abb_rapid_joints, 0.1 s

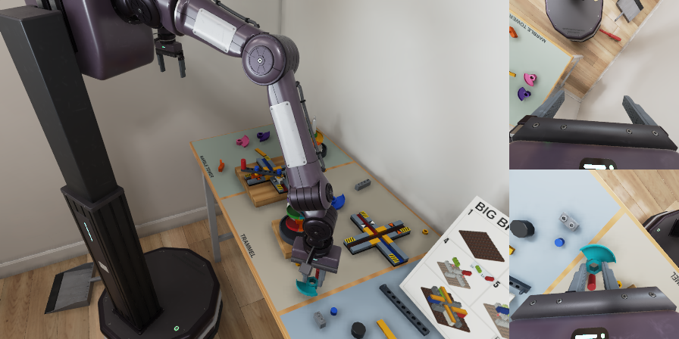R joints 17 76 -123 54 17 21 88, 47 -677 43, 0 0 -100, -27 96 0, 27. L joints 93 47 -111 102 -70 -2 144, 460 219 279, 0 0 -100, 0 100 0, 110. Torso joints 936. Base. Camera -476 -886 797, 65 48 -59, 58 -81 -2
T_ROB_R: MoveAbsJ [17.1,76.2,-123.1,53.9,16.6,21.3,88.4], vmax, fine, tool0;
T_ROB_R: g_MoveTo 27.5;
T_ROB_L: MoveAbsJ [92.6,46.8,-111.4,101.7,-70.4,-2.1,144.3], vmax, fine, tool0;
T_ROB_L: g_MoveTo 110.0;
Set_torso [936.3];
Set_base [0.0,0.0,0.0];

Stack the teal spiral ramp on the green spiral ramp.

T_ROB_R: MoveAbsJ [25.9,85.4,-122.9,64.0,7.8,21.5,79.5], vmax, fine, tool0;
T_ROB_R: g_MoveTo 22.6;
